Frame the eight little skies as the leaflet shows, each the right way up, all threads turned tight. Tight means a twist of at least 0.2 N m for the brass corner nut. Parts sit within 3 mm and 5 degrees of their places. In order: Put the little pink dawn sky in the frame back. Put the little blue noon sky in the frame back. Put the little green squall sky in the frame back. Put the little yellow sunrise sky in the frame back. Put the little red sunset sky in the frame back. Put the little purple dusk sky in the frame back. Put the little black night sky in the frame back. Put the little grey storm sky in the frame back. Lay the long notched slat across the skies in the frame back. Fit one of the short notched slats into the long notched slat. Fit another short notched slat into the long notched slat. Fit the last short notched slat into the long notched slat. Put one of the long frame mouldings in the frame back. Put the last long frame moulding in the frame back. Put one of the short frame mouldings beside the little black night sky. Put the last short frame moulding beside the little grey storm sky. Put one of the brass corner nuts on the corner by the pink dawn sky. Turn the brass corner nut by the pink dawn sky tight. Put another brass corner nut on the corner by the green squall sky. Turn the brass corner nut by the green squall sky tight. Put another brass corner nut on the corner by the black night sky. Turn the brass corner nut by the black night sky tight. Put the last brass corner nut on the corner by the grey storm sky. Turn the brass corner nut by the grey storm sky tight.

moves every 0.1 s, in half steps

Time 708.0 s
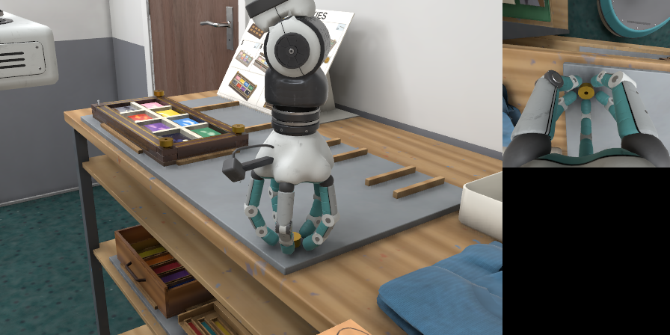C521 R515586408500600500526500597034t500475647i524493647m514520647r485520646l476493647e465435421

R497502500
hold
Rt500502500i498500500m499498500r501499500l502500500
Rt500505500i495501500m497496500r503496500l505501500
Rt500505500m497496500
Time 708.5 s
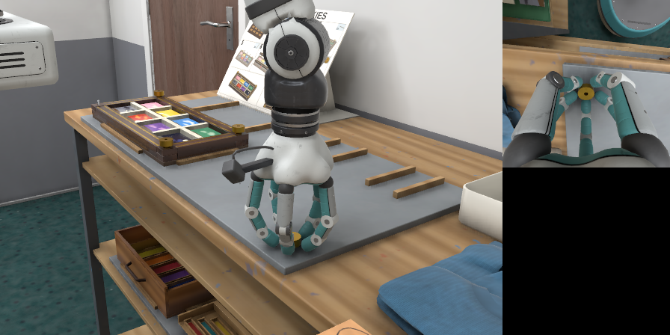C521 R515586408500600500526500597029t500478647i522493647m513518647r486518647l478493647e465435421

Rt500505500i495502500m497496500r503496500l505502500
Rt500506500i495502500m497495500r503496500l505502500
Rt500501500i495502500m497495500r503496500l505502500
Ri499500500m500499500r500500499l505502500
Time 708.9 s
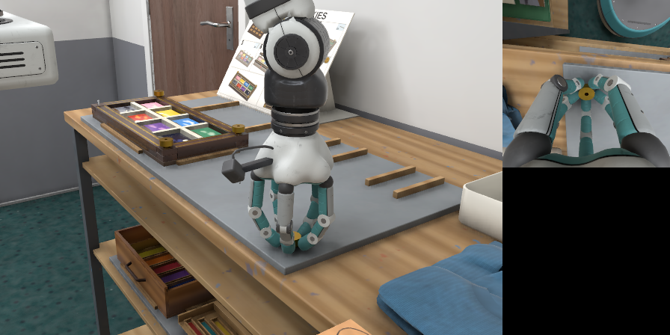C521 R515586408500600500526500597024t500480648i518494648m511516648r488516648l482494648e465435421

Rt500505497i495502497m497495497r503496497l504501497
Rt500510495i490503494m494491493r506492494l509503494
Rt500511494i487505492m491488492r508489493l512503492
Rt500509496i490504495m493491494r507491495l510503495
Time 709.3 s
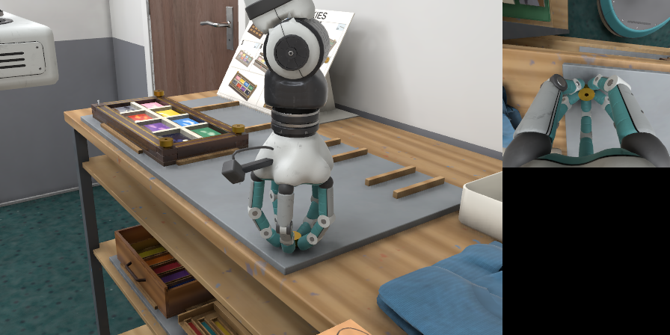C521 R515586408500600500526500597022t500482646i517494646m511515647r488516646l483495646e465435421

hold
Rm494490494
Ri490503495l510503495
hold
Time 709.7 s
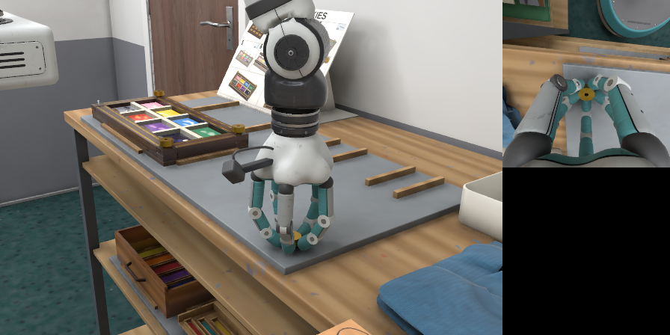C521 R515586408500600500526500597022t500482647i517494647m511515647r489516646l483495647e465435421

R497496500t500509496i489504494m493489494r507490494l511503494
R493488507500498500500
R487476518500496500500
R469452542499488499500t500510495m493489493r507489494l512503494
